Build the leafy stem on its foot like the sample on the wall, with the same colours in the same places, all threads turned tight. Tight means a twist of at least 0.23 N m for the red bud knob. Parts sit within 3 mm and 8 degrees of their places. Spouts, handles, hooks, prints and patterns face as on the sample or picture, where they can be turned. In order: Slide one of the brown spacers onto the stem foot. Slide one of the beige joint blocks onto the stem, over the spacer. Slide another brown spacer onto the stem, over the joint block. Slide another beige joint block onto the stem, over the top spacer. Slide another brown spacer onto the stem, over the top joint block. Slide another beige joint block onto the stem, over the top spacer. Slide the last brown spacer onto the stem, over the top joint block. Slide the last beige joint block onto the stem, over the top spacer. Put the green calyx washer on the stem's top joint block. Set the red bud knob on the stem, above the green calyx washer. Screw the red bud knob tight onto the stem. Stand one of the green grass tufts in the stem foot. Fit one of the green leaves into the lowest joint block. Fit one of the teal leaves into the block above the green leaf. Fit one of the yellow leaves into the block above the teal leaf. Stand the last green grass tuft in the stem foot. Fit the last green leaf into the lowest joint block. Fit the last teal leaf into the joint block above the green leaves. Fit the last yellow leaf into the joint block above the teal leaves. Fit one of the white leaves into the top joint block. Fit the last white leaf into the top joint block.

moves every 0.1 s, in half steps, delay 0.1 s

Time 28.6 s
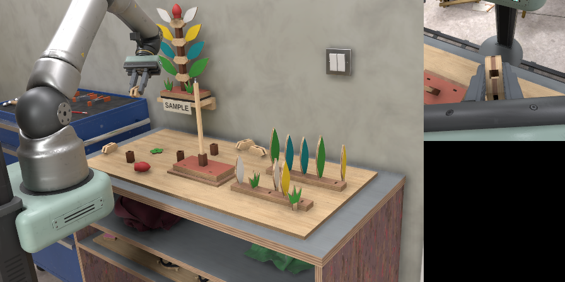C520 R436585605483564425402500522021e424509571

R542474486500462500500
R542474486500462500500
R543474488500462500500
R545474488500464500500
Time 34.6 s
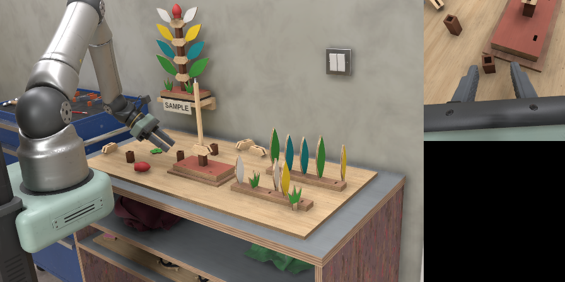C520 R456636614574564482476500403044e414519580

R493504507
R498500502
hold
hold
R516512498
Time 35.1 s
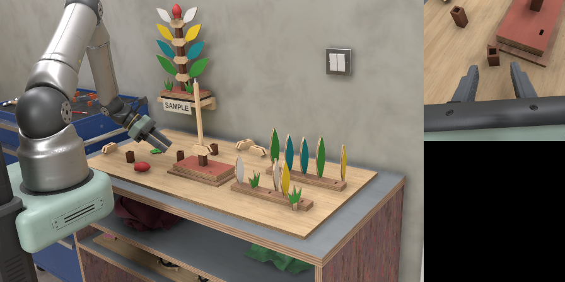C520 R454636616575564484480500402044e412520581

R532524496
R544534494
R545538492
R537534491
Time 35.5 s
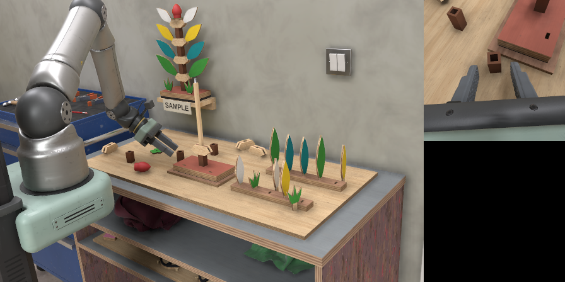C520 R460641615575564484479500402044e415523582

R527524494
R514510498
hold
hold
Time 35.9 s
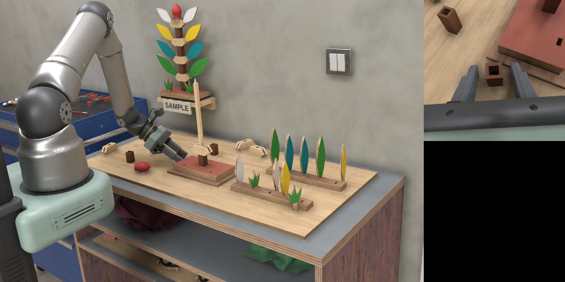C520 R466646614575564484479500402044e418527584

hold
R498500500500500500460
R498500500500500500460
R500500500500500500475
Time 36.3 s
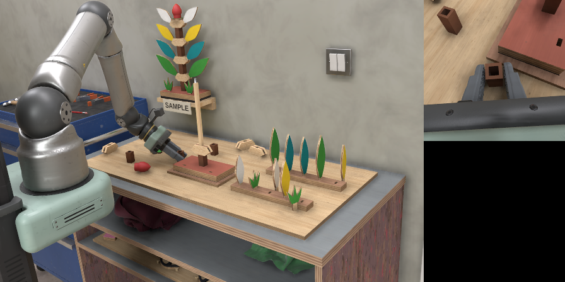C520 R466646614575564484480500402025e418527584

hold
R500498500
R500480500
R500458498500502500500
R503434494500506500500
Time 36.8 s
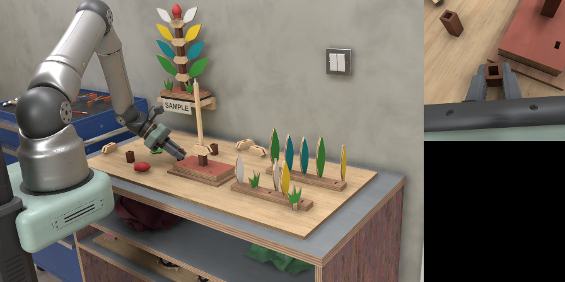C520 R466643614575564484479500402019e418526583

R506416487500508500500
R509408481500512500500
R511406476500518500500
R513406476500520500500
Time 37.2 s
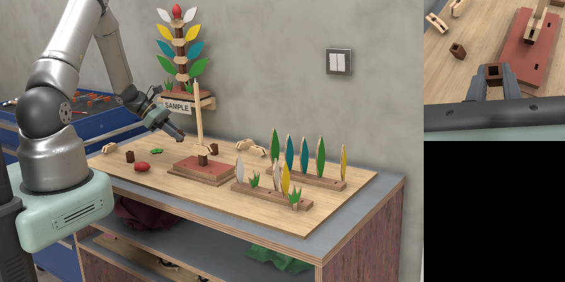C520 R467627611574564480474501404019e418513575

R515404474498520500500
R512404472498520500500
R513406474500520500500
R513406474500518500500
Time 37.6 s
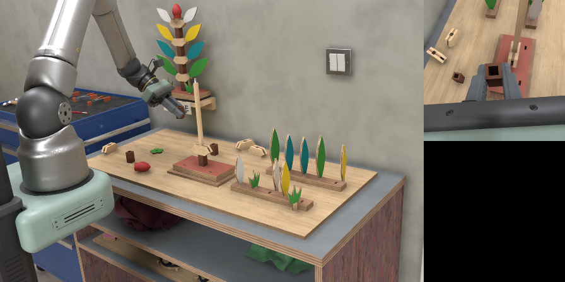C520 R471603604569565468458500409019e419501564

R513404474498518500500
R513404474498520500500
R513406474500520498500
R511410474500518498500
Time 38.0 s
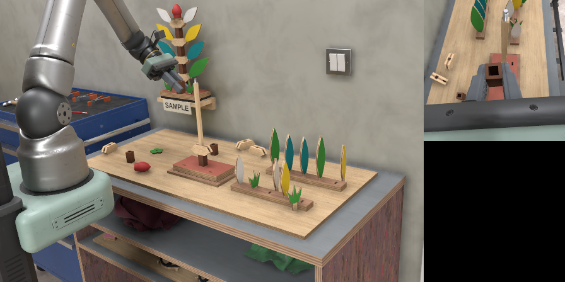C520 R473585599564565459447500415019e419492553

R511416476500516500500
R510436483500514500500
R507458489498510500500
R501480496
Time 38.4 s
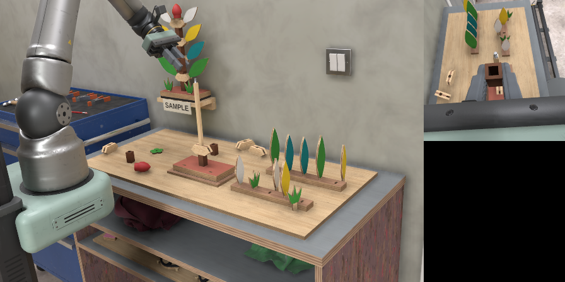C520 R475566594559565451436500423019e418487546

hold
R500500500
hold
R502500498
R511502490
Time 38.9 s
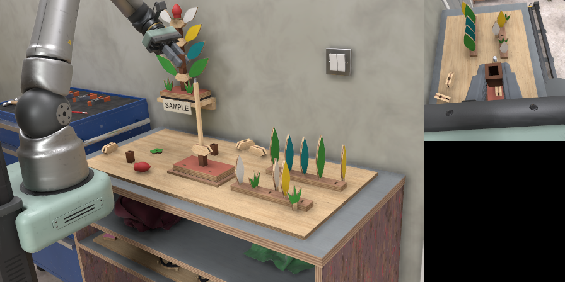C520 R475564594558564450435499424019e418486545

R522502483
R534504471502500498500
R541508464
R532522471
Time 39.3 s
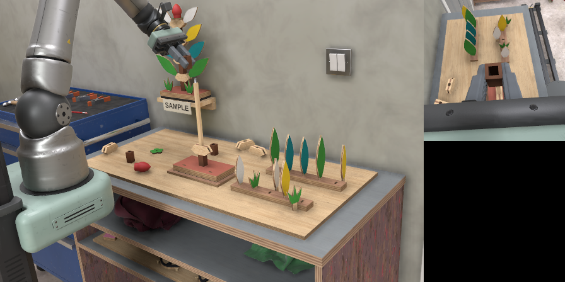C520 R480565590559564450435500424019e419486543

R520534483
R509538493
R504538497
R500542500
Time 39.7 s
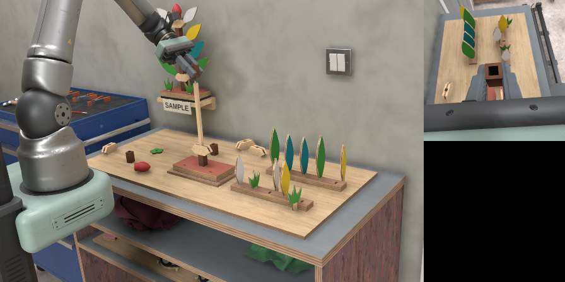C520 R485571585559564451435501424019e421486543

R498548502
R498566502
R500586500
R500598500
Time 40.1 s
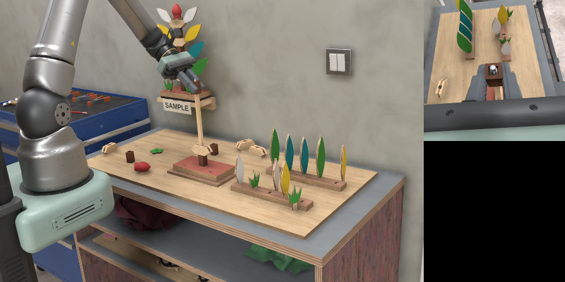C520 R485583585559564450435501424019e423490549

R500600500
R500600500
R500598500
R500590500
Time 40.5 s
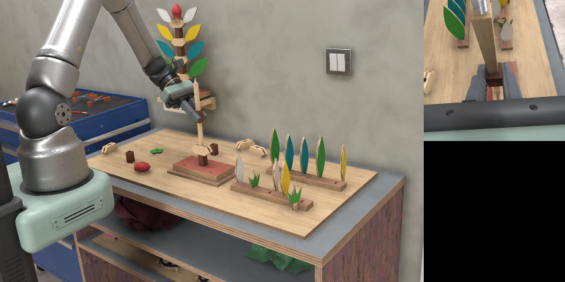C520 R485608585559564450435500424019e427499560

R500576502
R500554500
R500534500
R500516500
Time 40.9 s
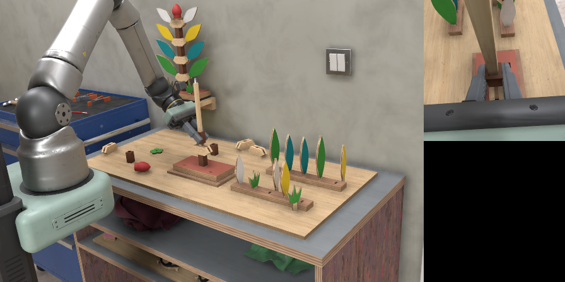C520 R485622585559564450435501424019e430509568

hold
hold
R500502500500500500527
hold
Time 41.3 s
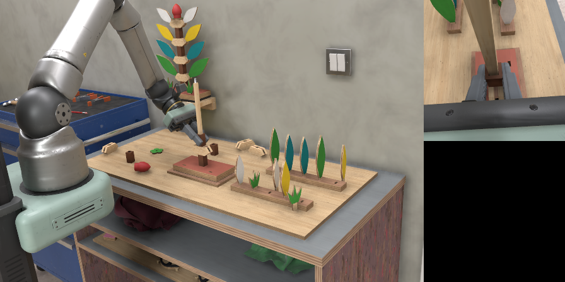C520 R485623585559564451435501424019e430510569

hold
hold
R498496502
R486484512
R471472524500498500500
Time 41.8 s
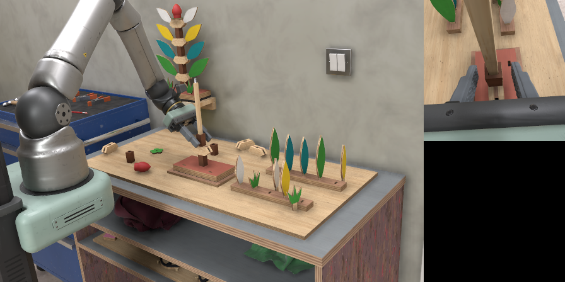C520 R485623585559564450435501424046e430510569

R451474537500488500500
R438484545500476500500e467484496
R436498545500468500500
R439510541500464500500
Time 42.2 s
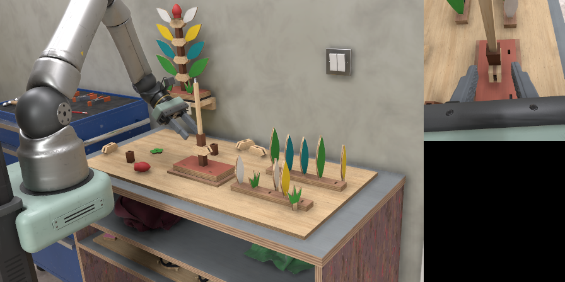C520 R477619592562564455440501420046e425507568

R439514541500462500500
R439514539500462500500
R441514539500462500500
R439514541500462500500
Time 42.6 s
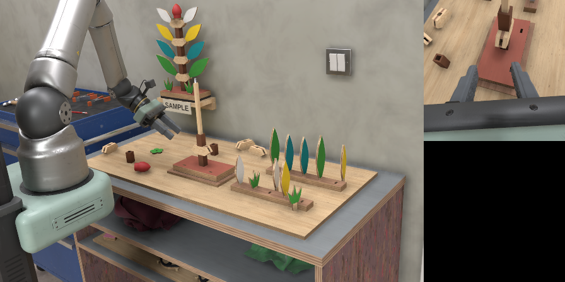C520 R461621602573564476468501405046e416506570

R437516541500462500500
R437516539500464500500
R437514539500464502500
R437514539500462500500
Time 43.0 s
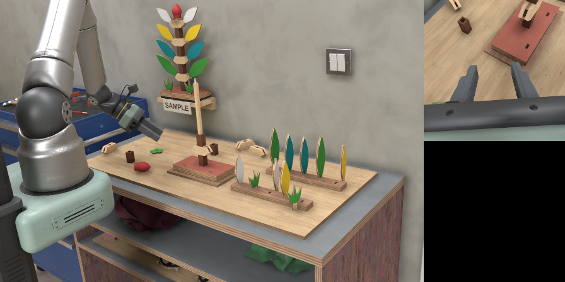C520 R448624611577564498497501400046e407506571

R437514541500462500500
R435516541500462500500
R435516539500462500500
R435514539500462500500
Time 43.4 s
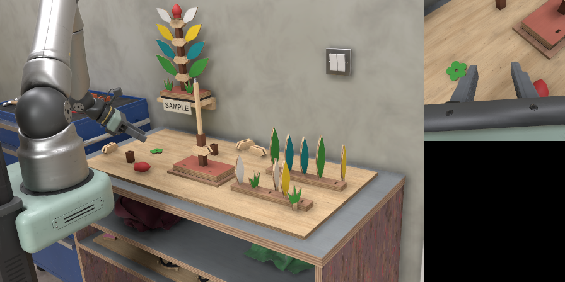C520 R433628620574564520525500403046e400508573

R435514539500462500500
R433514540500464502500
R433514540500464502500
R433514540500462500500
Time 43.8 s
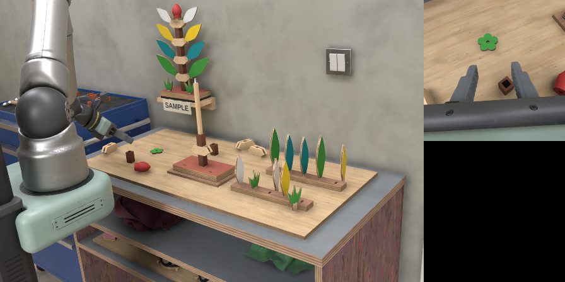C520 R420630628567564538549500413046e394510574

R431516538500462500500
R431514538500462500500
R433514538500462500500
R438514533500466500500
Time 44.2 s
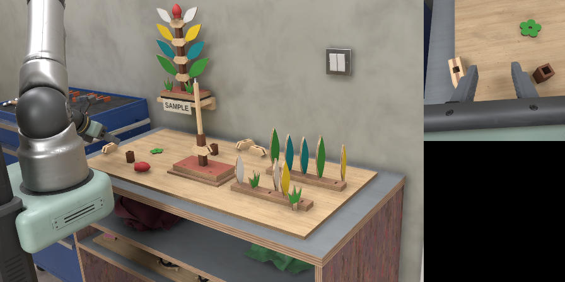C520 R403634637551564557574500433046e390512575

R451510527502474502500
R466506519502482502500
R483504508500490500500
hold
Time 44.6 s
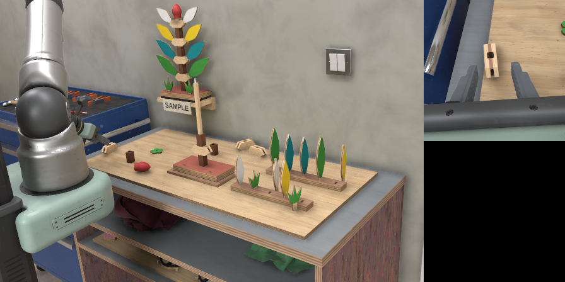C520 R392636643539564566586500449046e388515577

hold
hold
R508510513
R516522528500498500500
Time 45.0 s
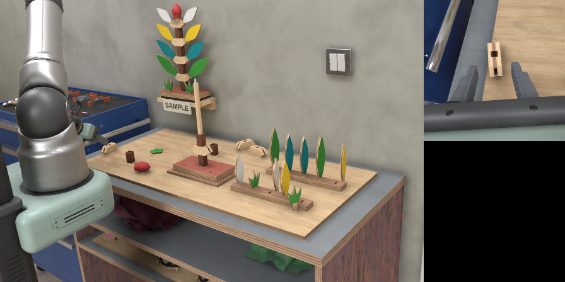C520 R392637644538564567587500451046e388515577

R523534537
R524538541
R519532536
R513522524
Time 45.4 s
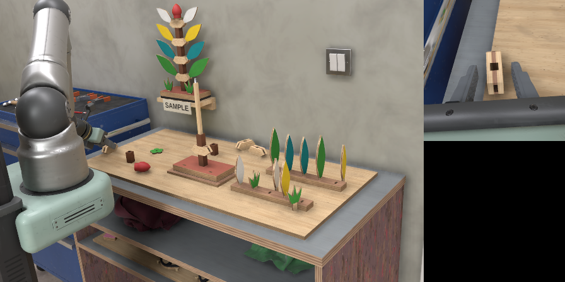C520 R396644652537564567587500451046e390522581

R508512511
hold
hold
hold
R500500500500500500460
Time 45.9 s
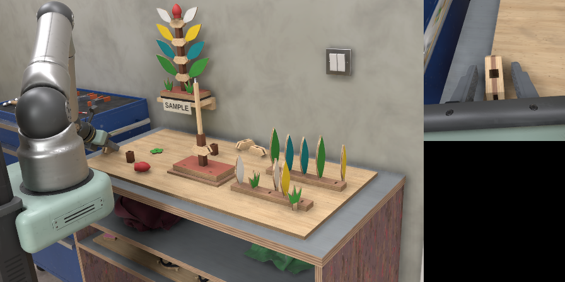C520 R398646654537564567587500452046e391525584

R500500500500500500460
R500500500500500500460
R500500500500500500479
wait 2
R500488500
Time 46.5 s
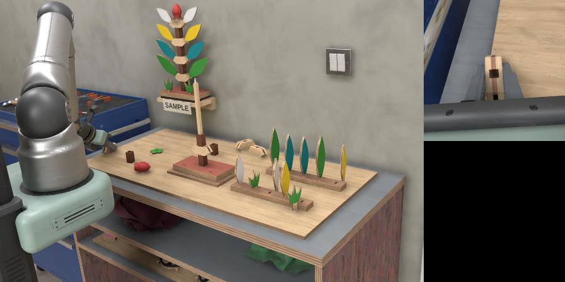C520 R398646654537564567587500452021e391525584

R500466498500502500500
R513442490500508500500
R531428479500520500500
R548428469500530500500
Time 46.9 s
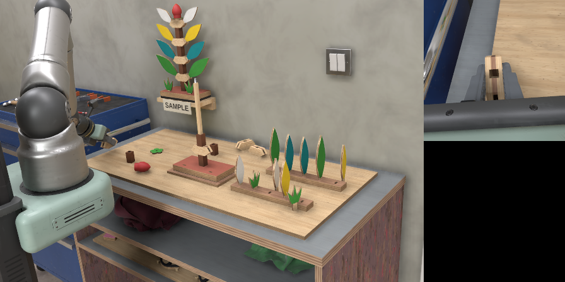C520 R398641654538564567587500450021e391519580

R555436462500536500500
R559444460498538500500
R561448457498538500500
R559448458500538498500
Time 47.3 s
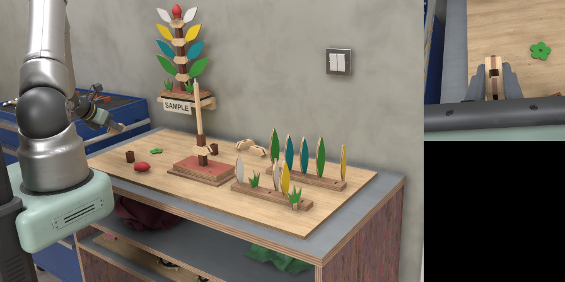C520 R410625646554565554571501429021e393508572

R559448458500538498500
R557448458500538500500
R559448458500538500500
R557446458500538500500
